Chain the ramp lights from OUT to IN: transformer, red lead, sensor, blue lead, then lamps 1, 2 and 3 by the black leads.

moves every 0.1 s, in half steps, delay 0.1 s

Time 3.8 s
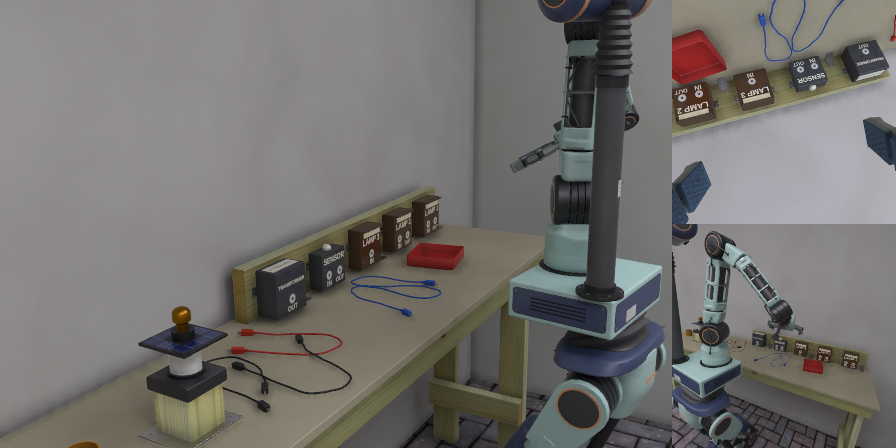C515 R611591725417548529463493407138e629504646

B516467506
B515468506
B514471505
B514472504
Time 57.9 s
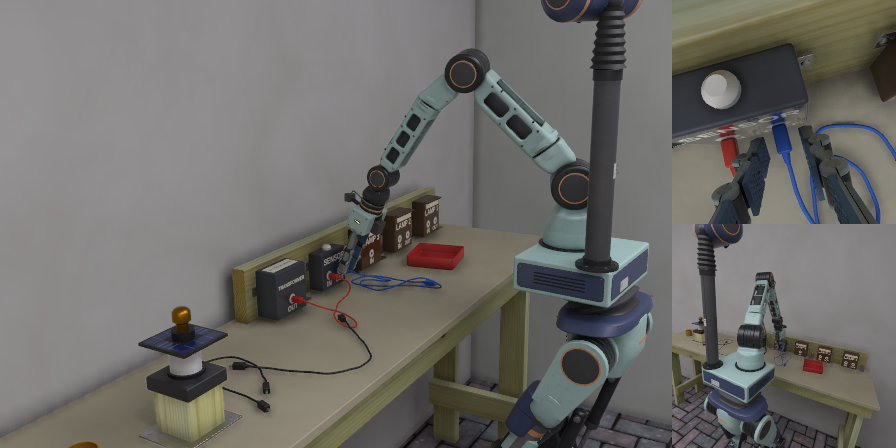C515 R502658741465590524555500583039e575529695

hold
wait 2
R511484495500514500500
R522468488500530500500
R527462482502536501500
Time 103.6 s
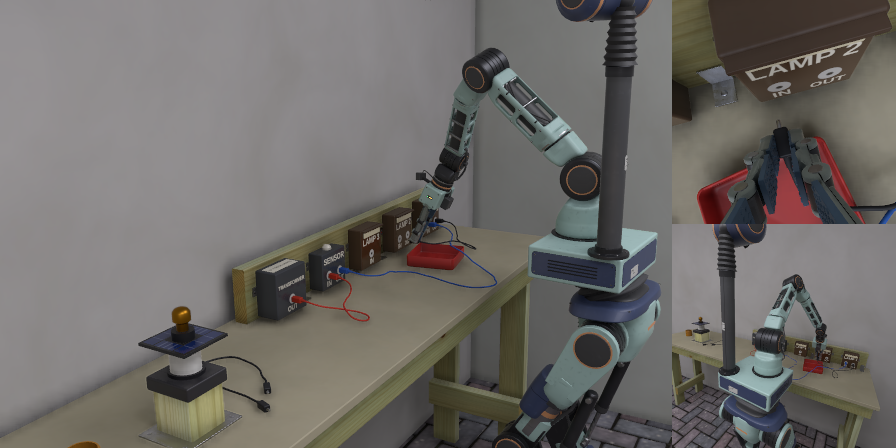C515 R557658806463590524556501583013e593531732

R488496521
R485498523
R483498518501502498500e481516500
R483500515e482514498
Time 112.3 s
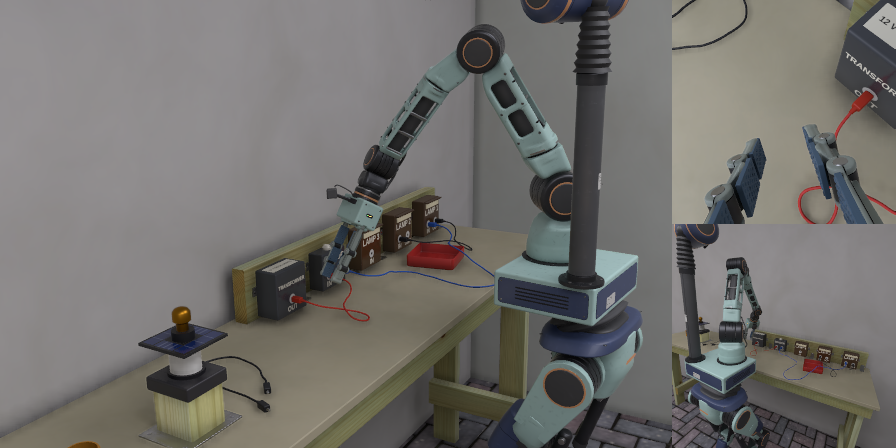C515 R490640665458587475448500585041e573516656

R452512402500462500500
R454514403500462500500
R455514405499462502500e453534476
R456514406497460501500
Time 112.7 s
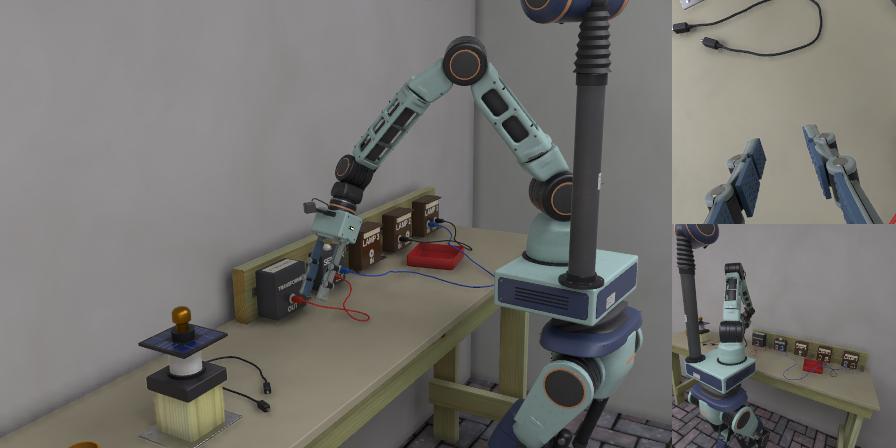C515 R481643647466587465428500569041e566521652

R456516406499462502500
R458516410499462502500
R458516410500462500500
R460518416500462500500e453554469
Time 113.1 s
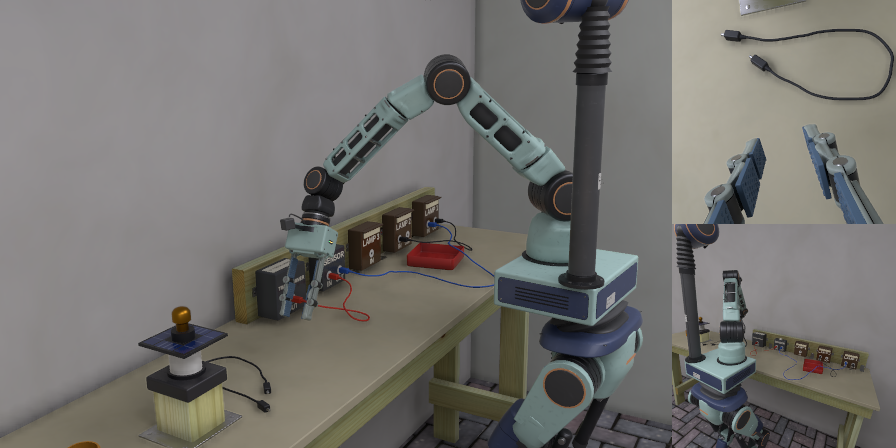C515 R472646626478587456411500545041e555530647

R461520417499462502500e453560469
R464522421499462502500
R467522423499462502500
R470524432499464502500
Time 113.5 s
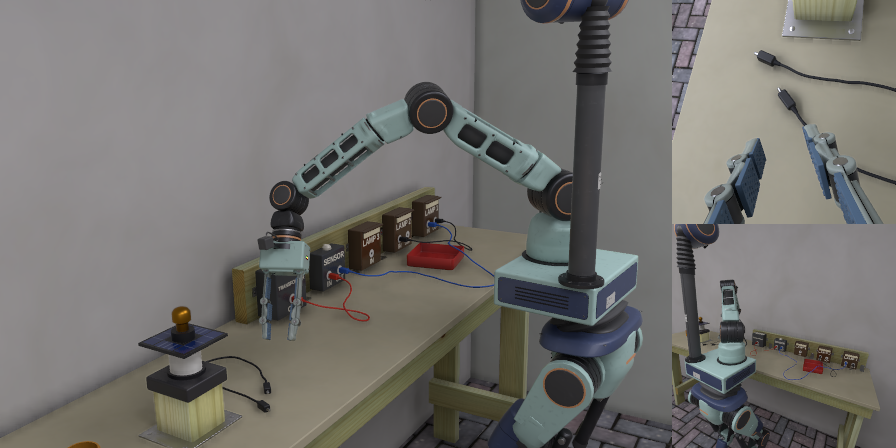C515 R462651607494587452401501513041e542547639

R473526439499464502500
R481524456499472502500
R490520472497478501500
R495512485499486502500
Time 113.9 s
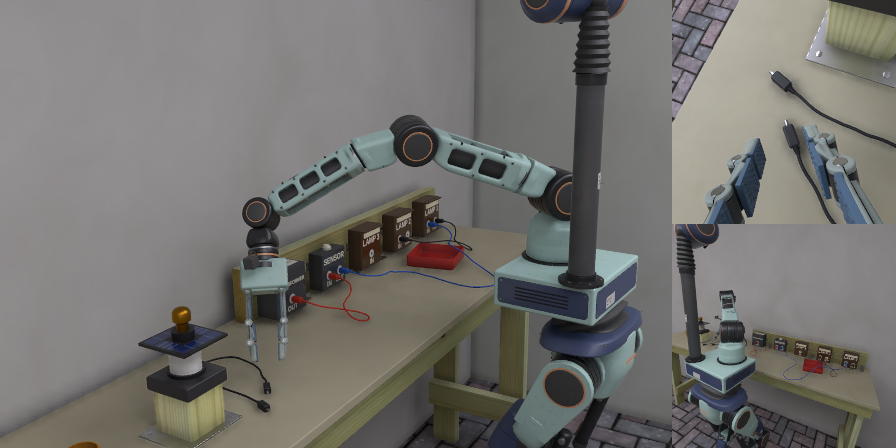C515 R458656597504587452400501493041e536559637

R496510495499492502500
R499504497499496502500
hold
hold
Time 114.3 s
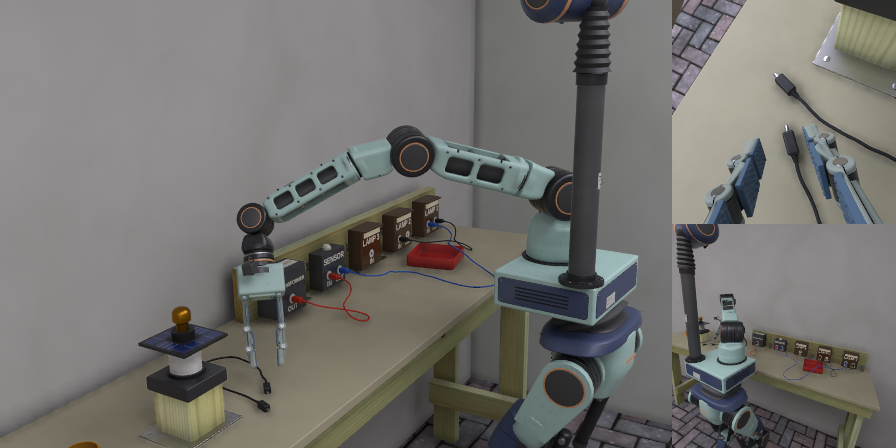C515 R458658596506587452401500487041e534565637

R497524498500496500496
R494546498500492500492
R495548497
R498534496500498500496
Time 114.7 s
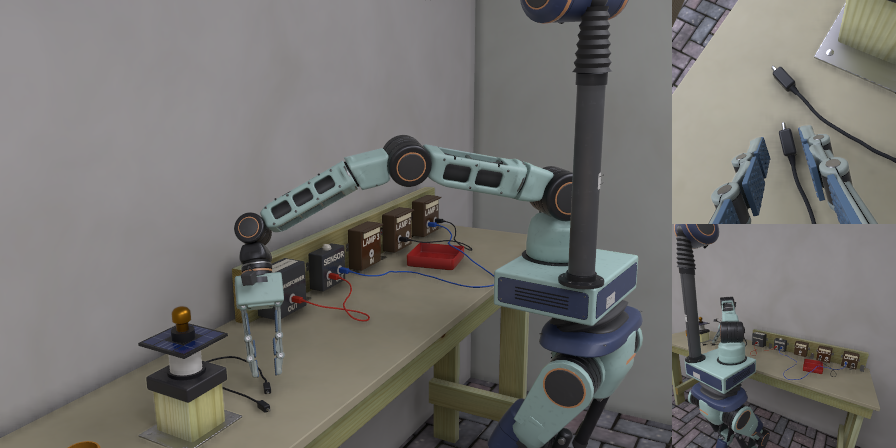C515 R457664595508587452401500483033e533570637

R501522496
R501516498
hold
R500502500
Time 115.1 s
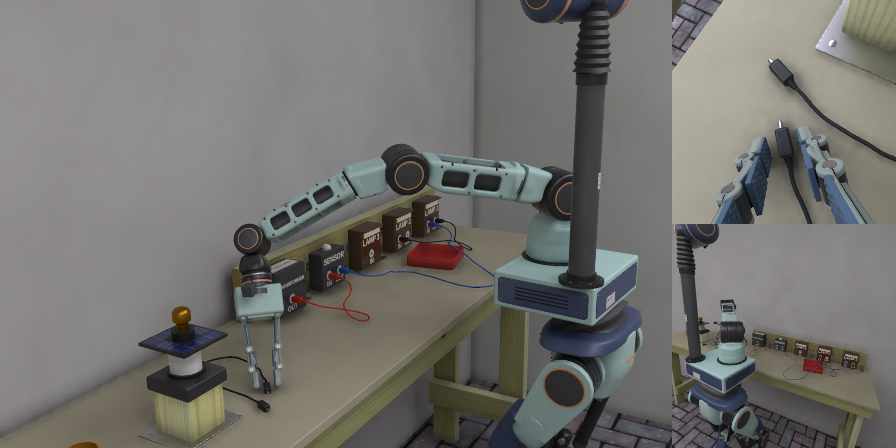C515 R457668595509587452402500483029e531574637

R500500500500500500471
hold
hold
hold
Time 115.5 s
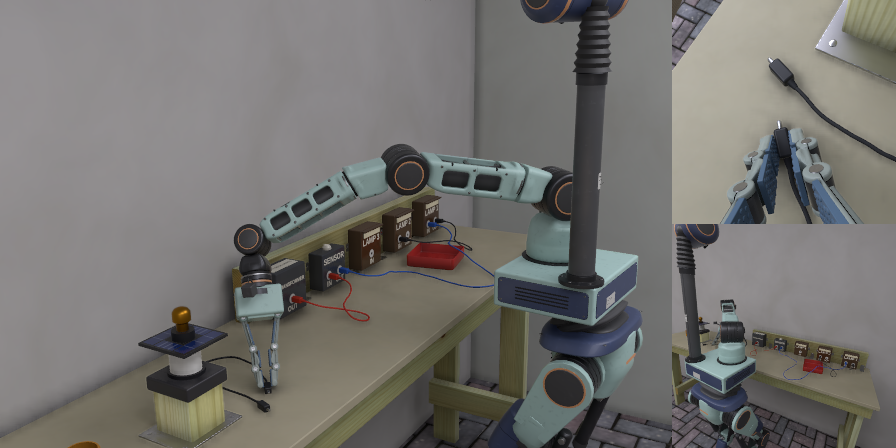C515 R457668595509587452402500483013e531575637

hold
hold
hold
hold
R500464500500508500500
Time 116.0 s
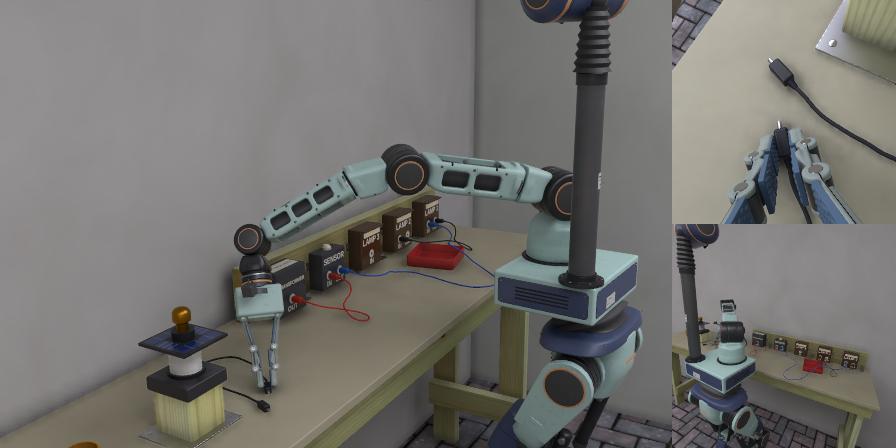C515 R457668595509587452402500483013e531574637

R501428503500516500500e523428494
R507400507500520500500e534408491
R513394509500522500500
R518390512500522500500
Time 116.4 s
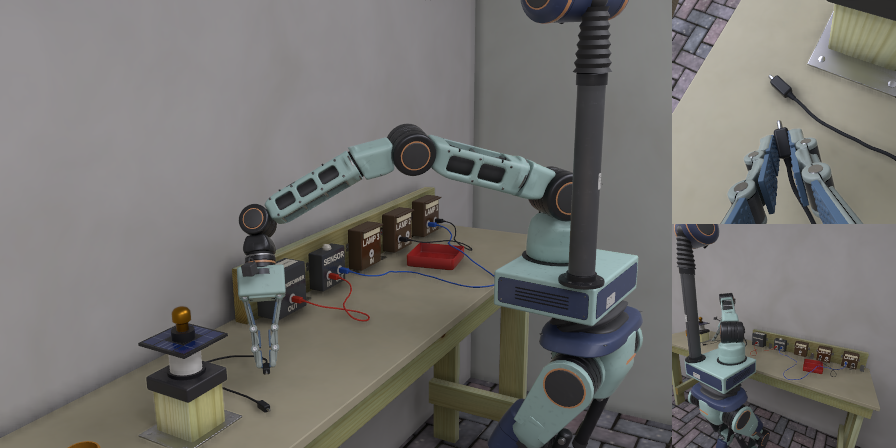C515 R458652596502587451400500495013e538555636

R524392518501524498500
R530396524501524498500
R535402530499524497500e566414505
R541410546498524499500e572418511
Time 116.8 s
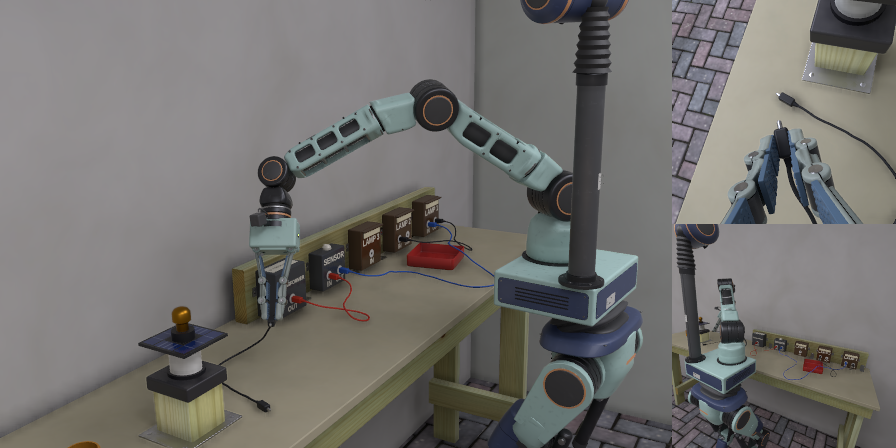C515 R463632599494587451401499511013e548539637

R544422565500526500500
R546438583501528498500
R546452590501526498500
R543466595501524498500
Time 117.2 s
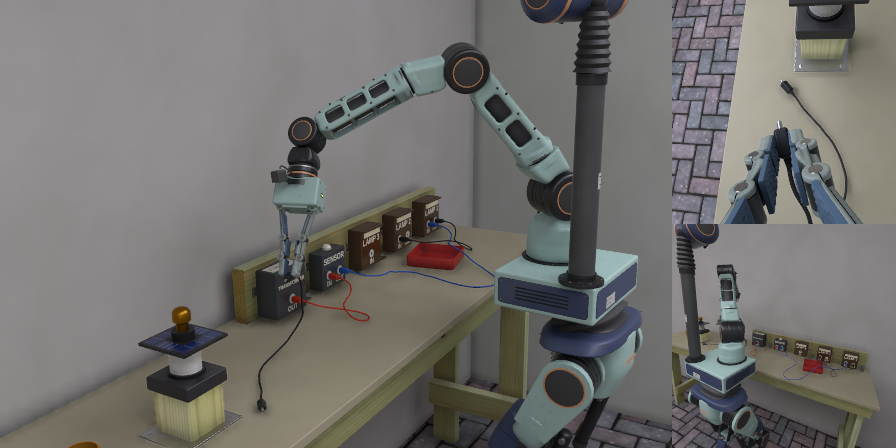C515 R474613615483587453406499534013e568519643

R544474601501526498500
R542480604501526498500
R541484601501524498500e544476520
R539488605501524498500
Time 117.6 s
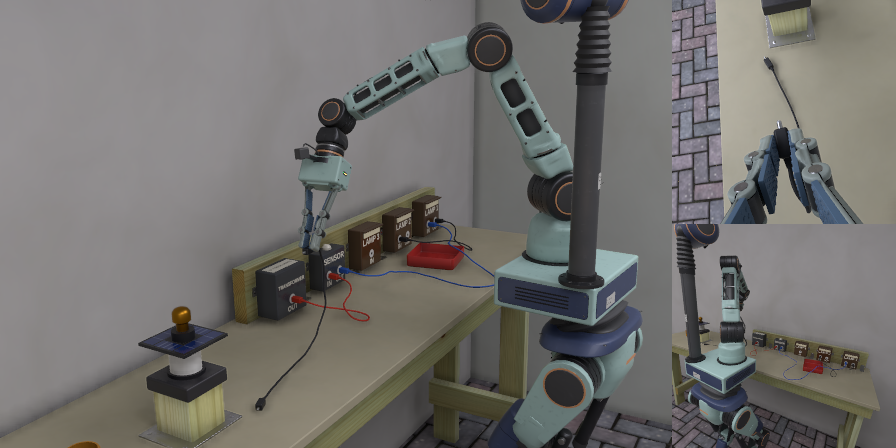C515 R483608634475587457413499549013e578513649

R540492603501524498500
R541496606501524498500
R543498605501522498500
R544498603501522498500
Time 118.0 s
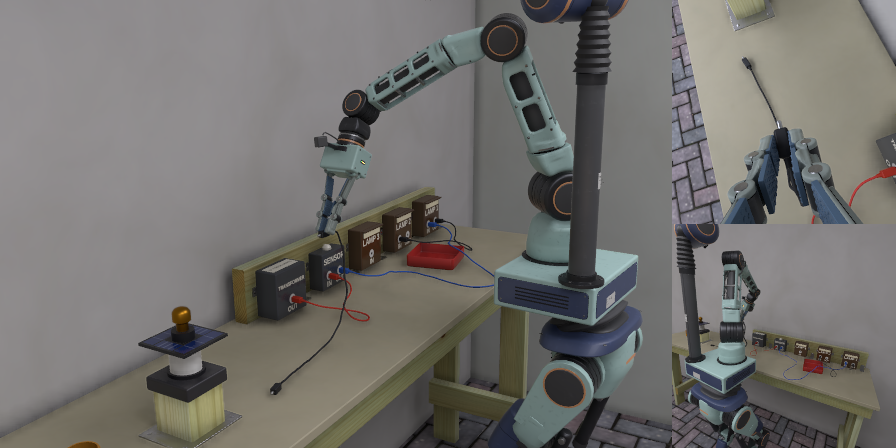C515 R493607660467587463425500566013e589509655

R545500602501524498500
R547502600500524500500
R548502601500524500500
R550504602501524498500
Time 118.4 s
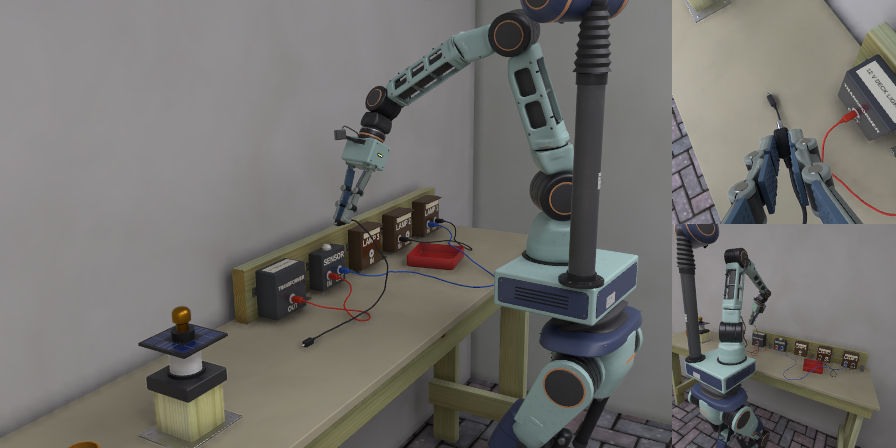C515 R503607682461587469438500578013e594507659

R551506601503524499500e508500510
R552508599503524499500
R550508591501522498500
R532504557501514498500
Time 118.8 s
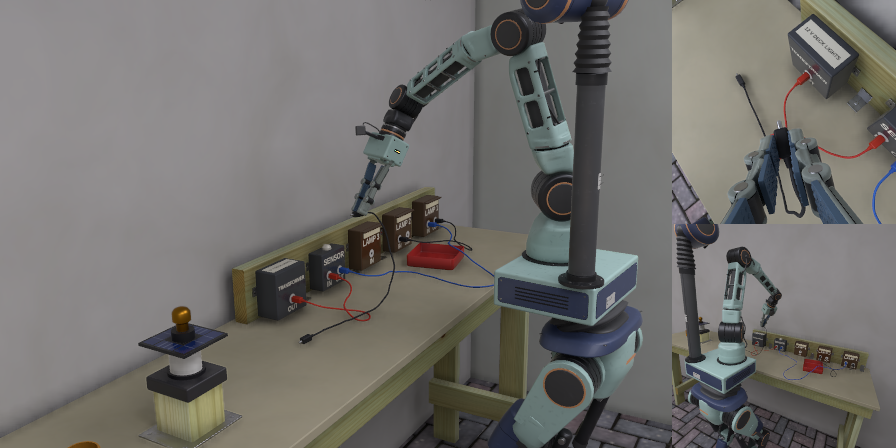C515 R514608704456587477453500588013e595507662

R510502518
hold
hold
R524504540500510500500
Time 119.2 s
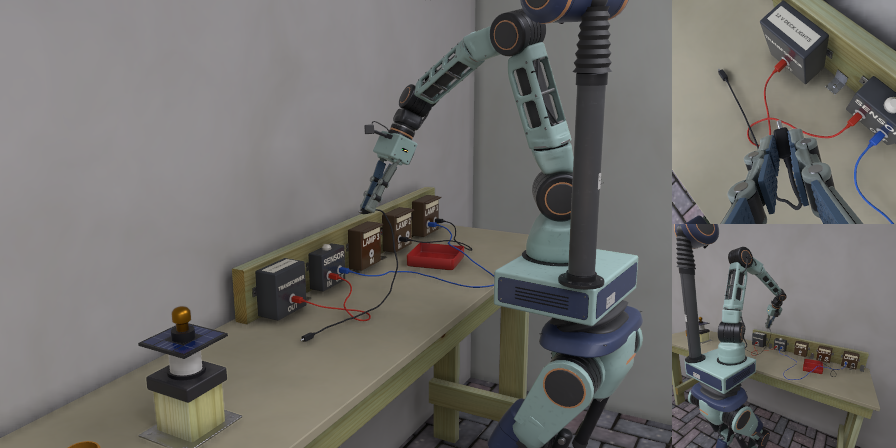C515 R517609709456587479457500590013e595507663

R549510582500520500500
R563514601499524502500
R560514597500524500500
R560514595501524498500e477512528
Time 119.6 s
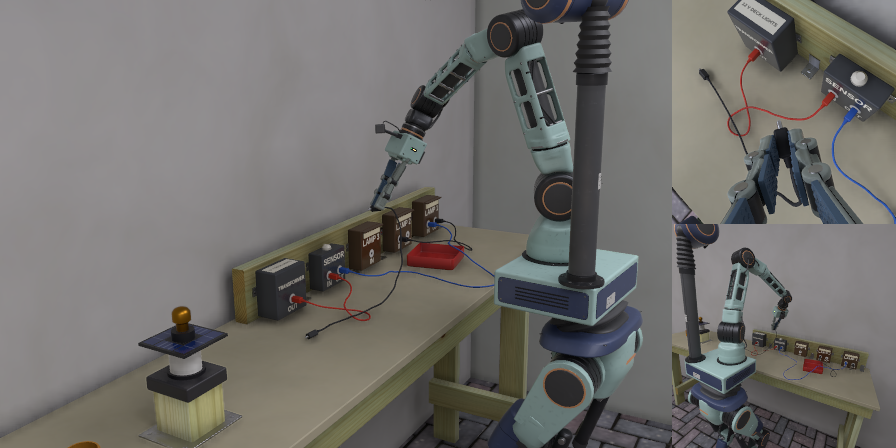C515 R527611725452587485470500595013e593508668

R562516596501524498500e473514530
R562520596501524498500e473518537
R560522595502524501500e476520544
R558524593502526501500e475522548
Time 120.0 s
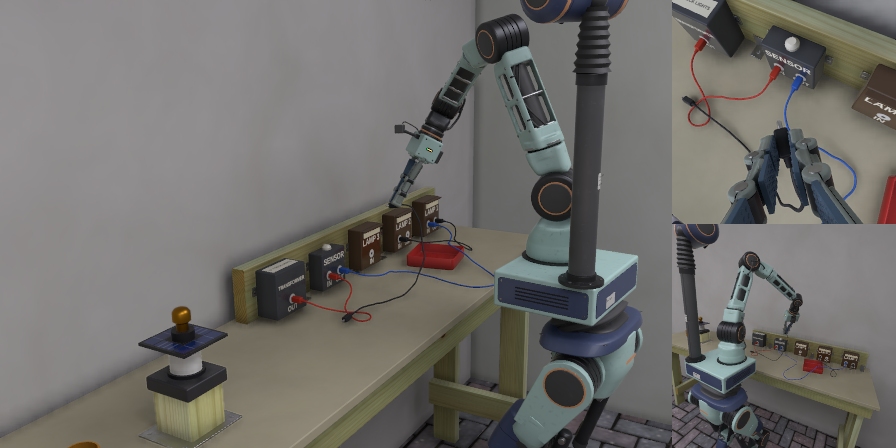C515 R540614746451587493487500599013e587512677

R558524593501526498500
R555526594501524498500
R553530595503524499500
R552534596503524499500e483540563
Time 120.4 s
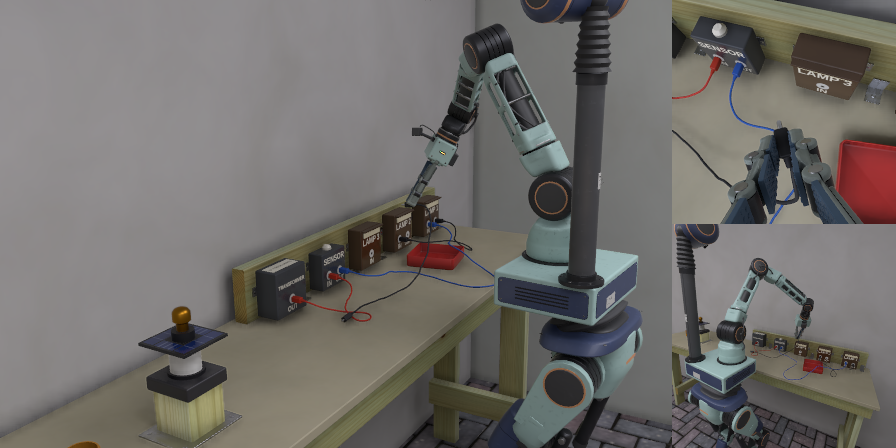C515 R551619764451587501504500600013e584517686

R550536595502526501500e483546566
R545542595500526500500
R539548593503526499500
R530556592503526499500
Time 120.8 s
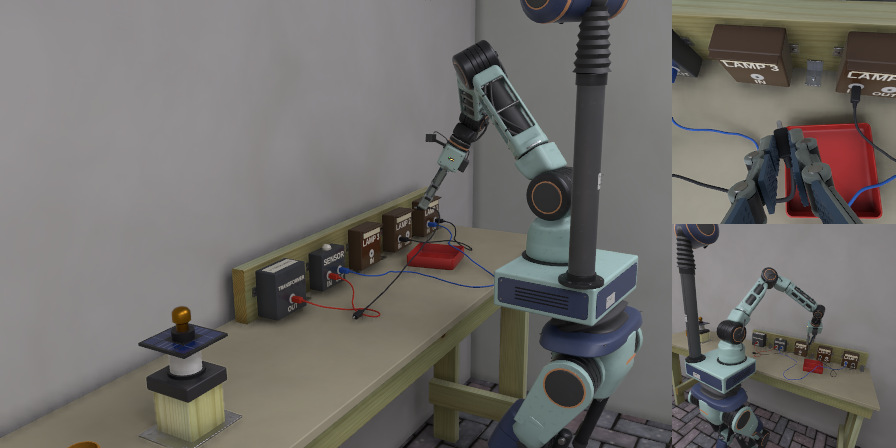C515 R563628787452587511524501597013e580530705

R523562589503524499500
R513572585503526499500e489568560
R504578577502526501500e488570552
R494576563502524501500e487564542
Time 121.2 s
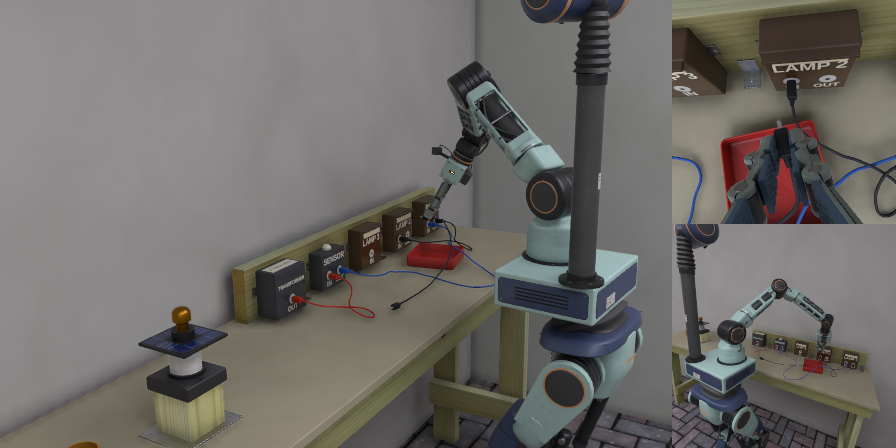C515 R567641804455587519540500592013e580541715

R487570549503522499500
R486552529503516499500
R486532515503510499500
R490518508
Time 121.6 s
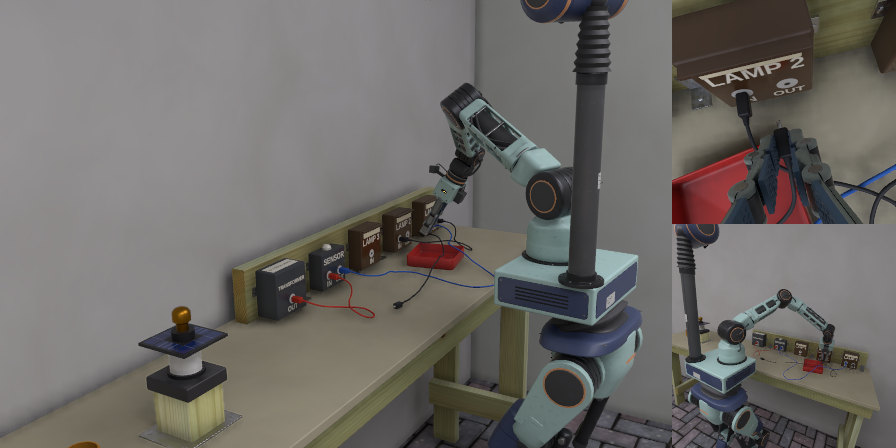C515 R566656816458587527554500584013e577554723

R491512503500504500500
hold
hold
hold
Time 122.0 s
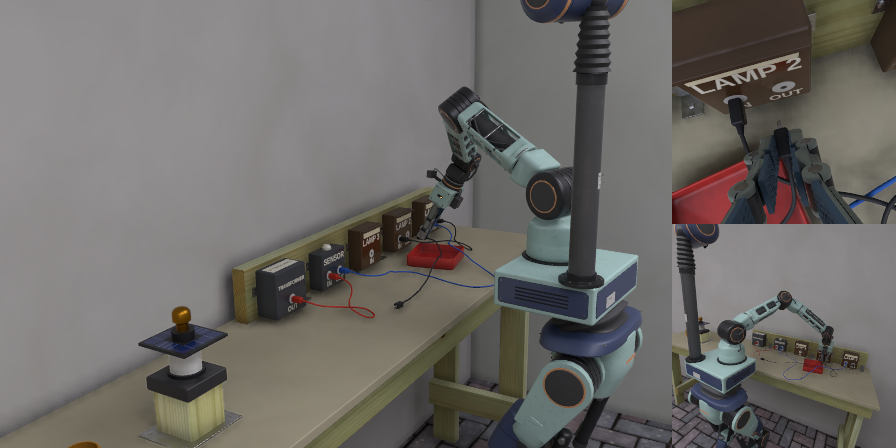C515 R564658817459587528556500583013e576555723

R497498512
R492496526498498499500
R489496528
R485498523500500500500
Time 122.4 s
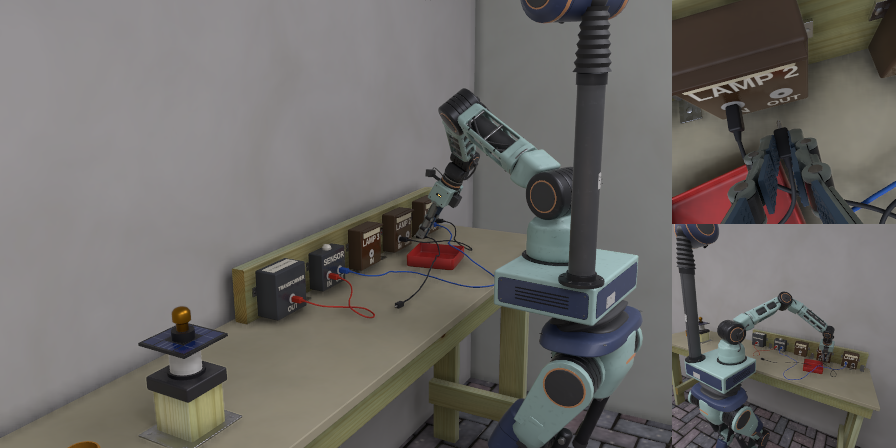C515 R563658820459587527555500583013e577558725

R483500518
R482502512
R485506509
R485506509
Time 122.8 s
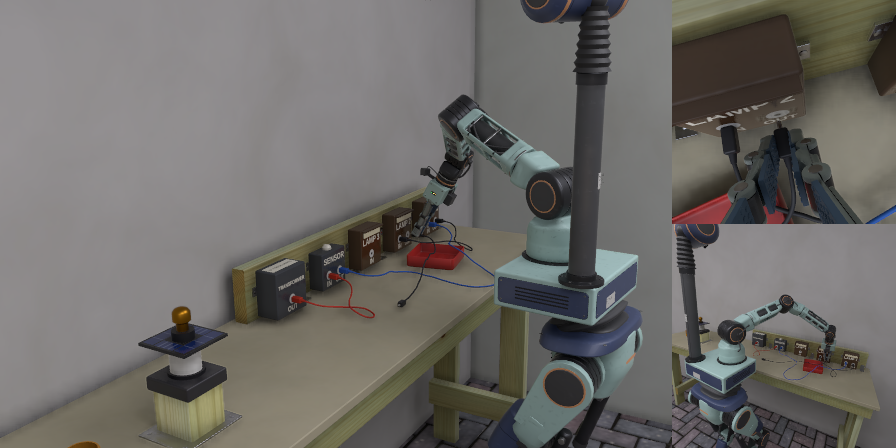C515 R560658823460587527555500583013e577560726

R486504510
R483500511502500501500
R477500513
R473500516502500504500
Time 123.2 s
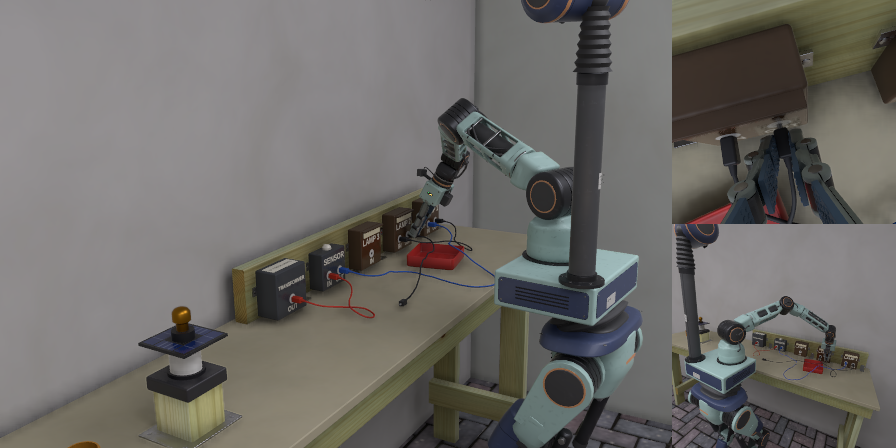C515 R558658825460588527556500583013e576563727

R477500513
hold
R478500512
hold
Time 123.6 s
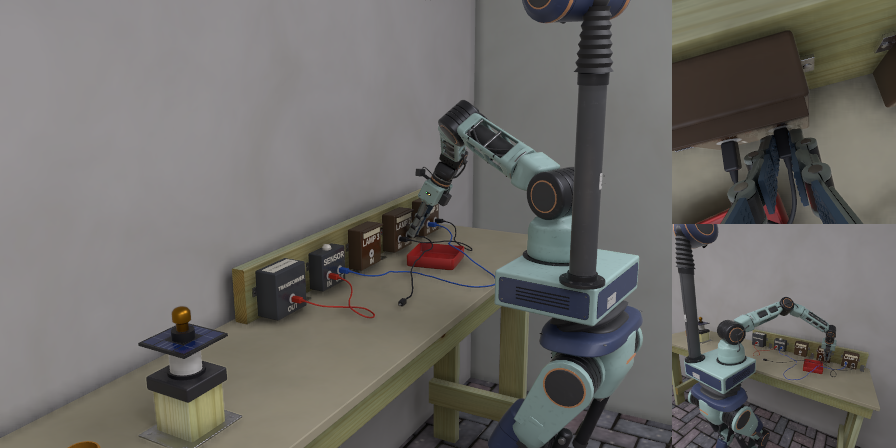C515 R557658826460588526556500583013e576564728

R481500511
R489500505502500501500e492504497
R500498500501500498500
R501498498
hold
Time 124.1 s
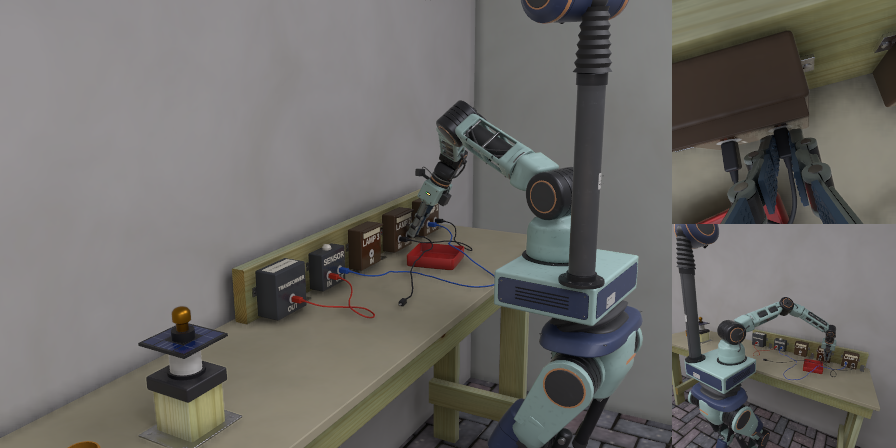C515 R557658826461588527556500583013e575563727

hold
R500500500500498500528
hold
hold
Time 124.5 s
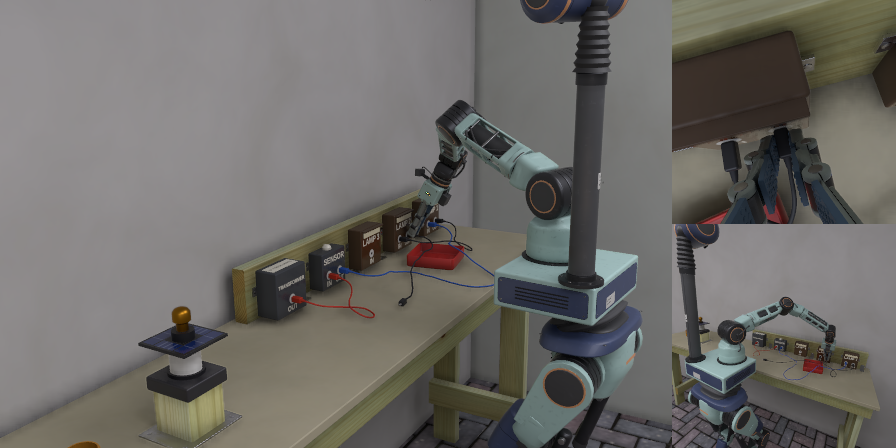C515 R557658826461588527555499583019e575563727

R501500498
hold
hold
hold
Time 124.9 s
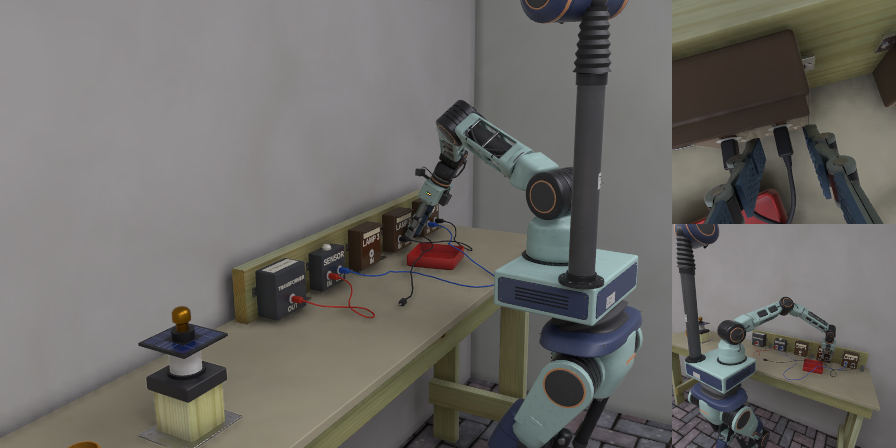C515 R557658825461588527555500583041e575563727

hold
R508476481500490500500
R515454459500480500500
R514448439500472500500
R504460421498464499500
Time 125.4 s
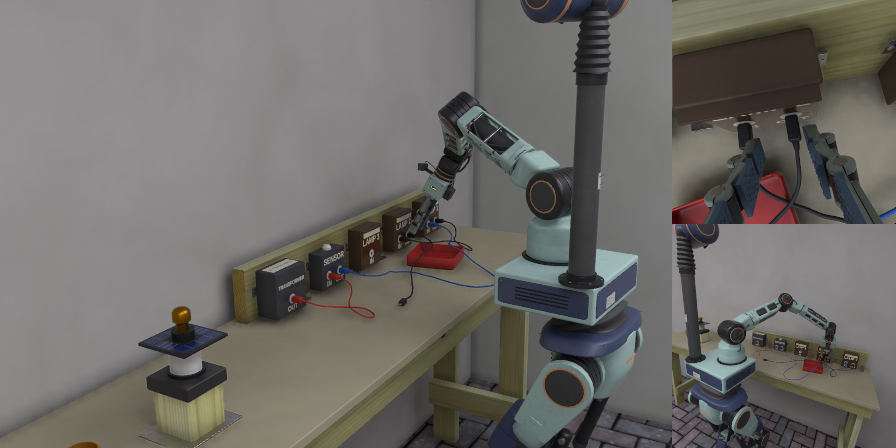C515 R560652819458588523547499588041e576558725

R495472413498462499500
R490480410498464499500e494456465
R488486406497462498500e491462466
R485490404497462498500e494462465
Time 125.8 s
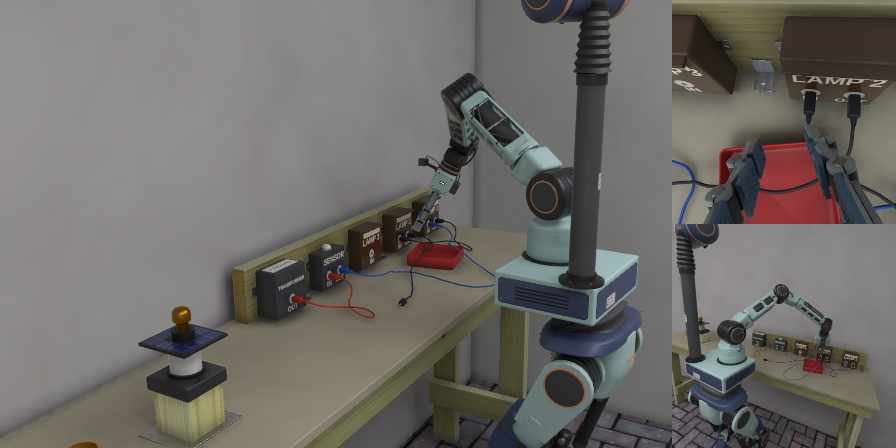C515 R558646800454588511521499598041e577546718

R483494402498462499500e494464465
R483498402498462499500e494468465
R479502400498462499500e493470464
R479504400498462499500
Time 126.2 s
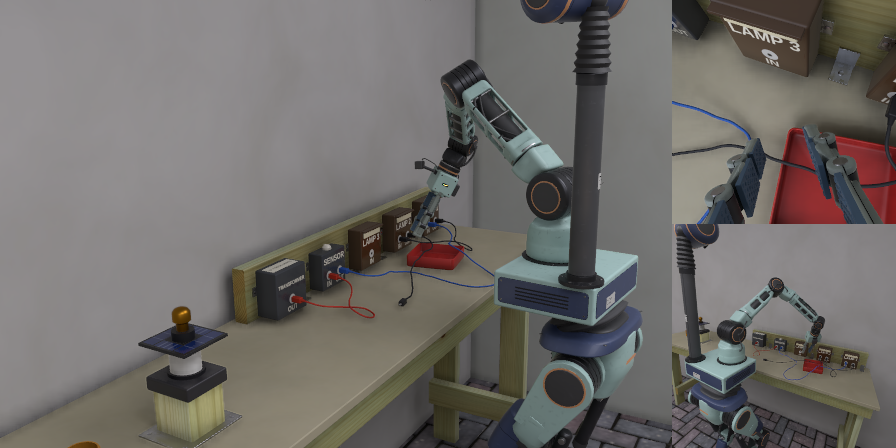C515 R554645776454589496489499599041e575536707

R479504397498462499500
R478504402498462499500
R477506401498462499500
R477508401498462499500e489482462
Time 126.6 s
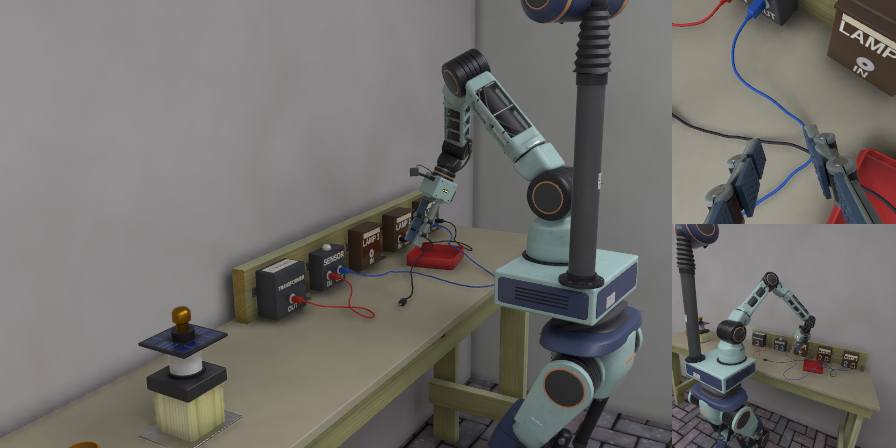C515 R550646757457589485465499594041e575530701

R479508405498464499500e486484462
R480508407499464497500
R480510410499462497500
R479514412498464499500
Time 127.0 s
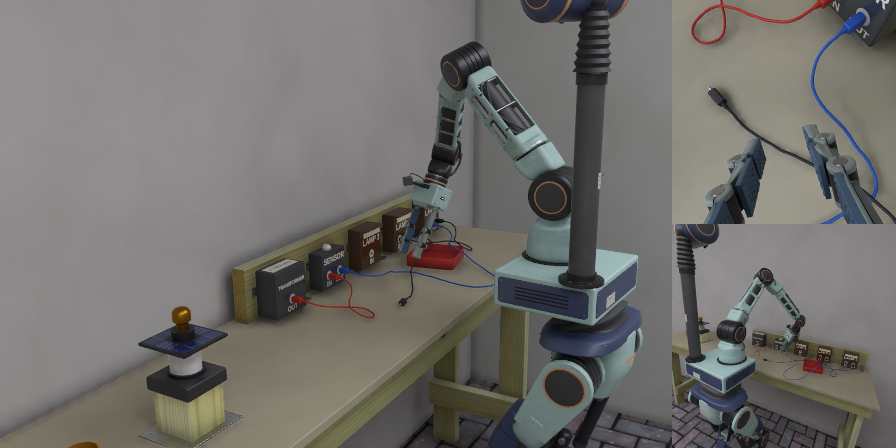C515 R545648736464589474440499580041e573526692

R480516415498464499500
R482518419498464499500e484498473
R484520427498464499500e481504478
R486524438500466500500e481506485
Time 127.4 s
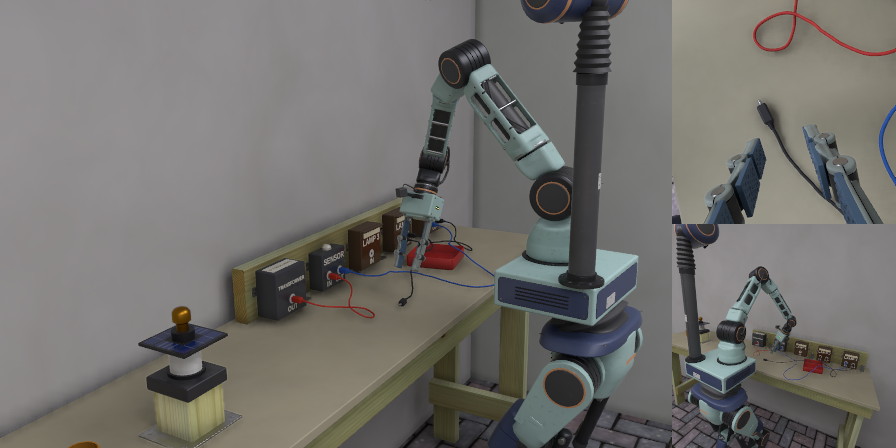C515 R540652716474590464419500558041e570524685

R491522458500474500500
R495518475500482500500
R496514488500488500500
R497510493500494500500
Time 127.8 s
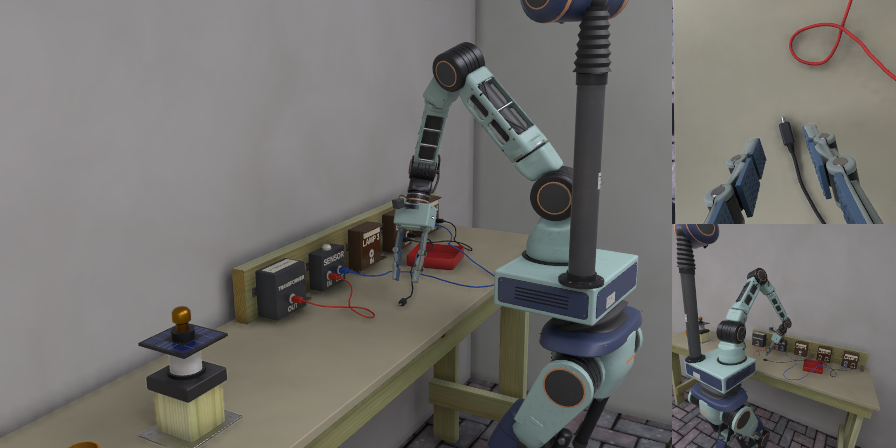C515 R539656709480590461411500545041e568526684

R499506497
hold
hold
hold
R497526498500498500496
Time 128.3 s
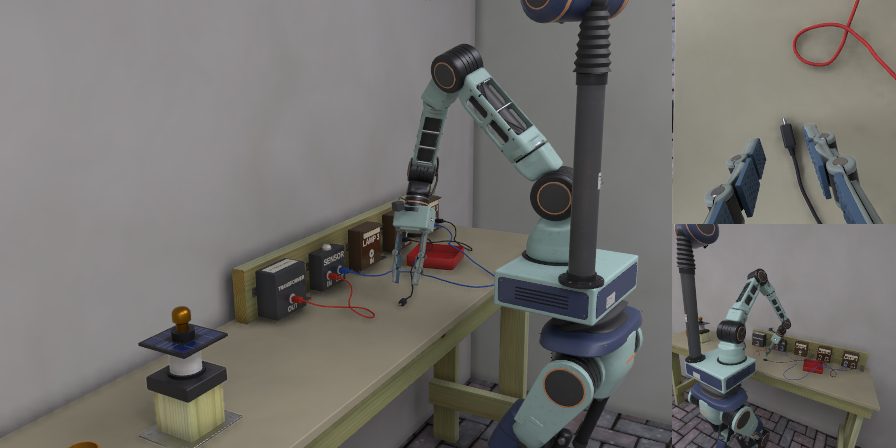C515 R539657709481590460410500544041e567526684

R493550493500498500492
R493550493
R497536493499500502496
R501524496e486518507
